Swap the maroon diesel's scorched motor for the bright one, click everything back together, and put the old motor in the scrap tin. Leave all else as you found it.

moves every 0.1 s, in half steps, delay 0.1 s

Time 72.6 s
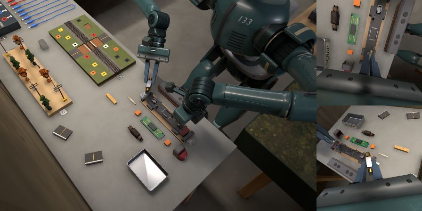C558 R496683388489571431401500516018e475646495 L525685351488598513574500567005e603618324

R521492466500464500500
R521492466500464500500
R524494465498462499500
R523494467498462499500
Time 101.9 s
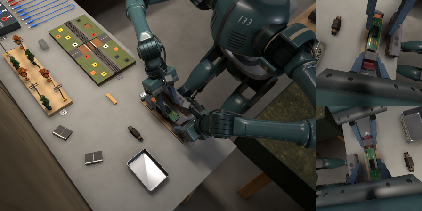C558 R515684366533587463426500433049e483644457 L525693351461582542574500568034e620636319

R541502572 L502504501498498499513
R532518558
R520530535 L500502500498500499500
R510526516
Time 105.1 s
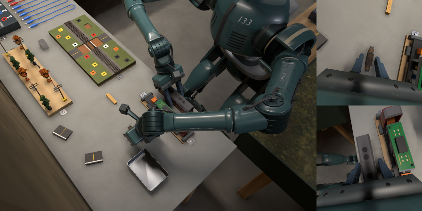C558 R522699380533586462425500433050e478651471 L485699346471591531573500568032e575635330

R500500500500500500476 L500500500500500500481
hold
hold
hold
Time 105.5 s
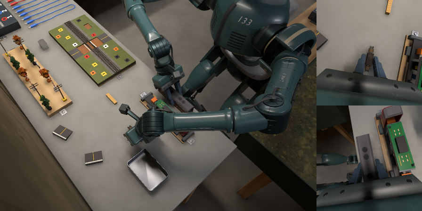C558 R522699380533586462425500433035e478651471 L485699346471591531573500568018e575635330

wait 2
R500498500 L503498500
R498482496e500482497 L517480496502500501500
R495462490 L535460493
R492444485 L563452490505500504500
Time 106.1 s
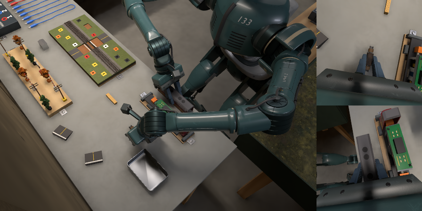C558 R522697380533586462425500433035e478650471 L487696345471590531573500568017e577634329

R490436484500498500500 L585454486506500505500
R492440485 L596456482508500506500e608484468
R495454488 L599456482509500505500e610492475
R495474493 L601456483509502505500e612500482
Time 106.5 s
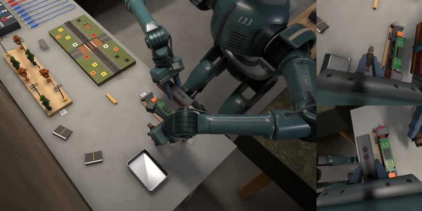C558 R520684376534586463426500433035e479644468 L506686342467588535573501568017e596629322

L599456482508502506500
L598456483506500505500
L595458484507500504500
L585462486507500504500
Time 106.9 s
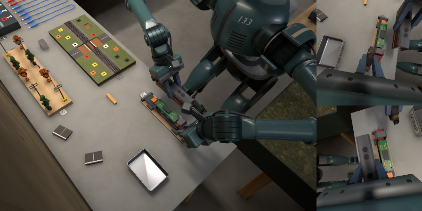C558 R519682376534586463426500433035e479642467 L527677338463584539573501568017e620631320

L571470487506502502500
L541482492503502503500
L513494498
hold
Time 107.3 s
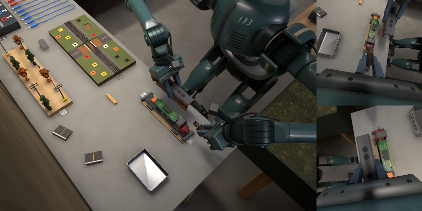C558 R520682376534586463426500433035e479642467 L539672336461582542573500568017e634636321

hold
R488498487
R475498474
R467500467
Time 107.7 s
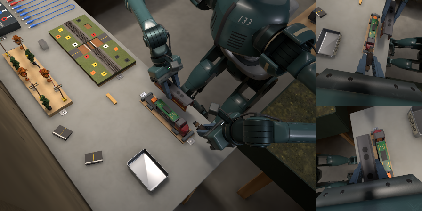C558 R518682374534586463426500433035e479642467 L539672336461582542574500568017e634636321

R465500467
R468502470
R474506475
R483512486
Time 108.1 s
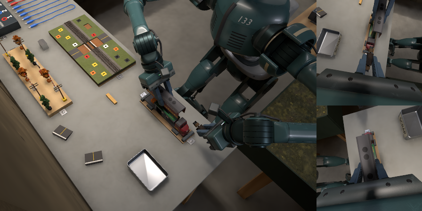C558 R511682367534586463426500433035e481643462 L539672336461582542574500568017e634636321

R494518495
R500522500
R502526501502500501500
R500530500
